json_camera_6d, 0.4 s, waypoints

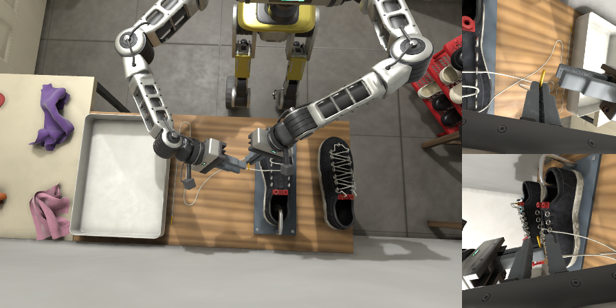R 22 37 823, 85 30 43, -52 40 75, 20. L 55 16 845, -50 41 76, -86 -26 -43, 3. Base. Camera 1866, -1 -18 -98
{"right": {"position": [0.022, 0.037, 0.823], "rotation": [-0.053, 0.865, -0.499, -0.520, 0.403, 0.753], "gripper": 0.020}, "left": {"position": [0.055, 0.016, 0.845], "rotation": [-0.023, 0.874, -0.486, -0.864, -0.262, -0.429], "gripper": 0.003}, "base": [0.000, 0.000, 0.000]}

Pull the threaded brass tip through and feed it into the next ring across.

{"right": {"position": [-0.056, 0.039, 0.782], "rotation": [-0.048, 0.863, -0.503, -0.695, 0.333, 0.638], "gripper": 0.020}, "left": {"position": [0.063, 0.021, 0.854], "rotation": [0.426, 0.834, -0.352, -0.829, 0.203, -0.521], "gripper": 0.000}, "base": [0.000, 0.000, -0.001]}
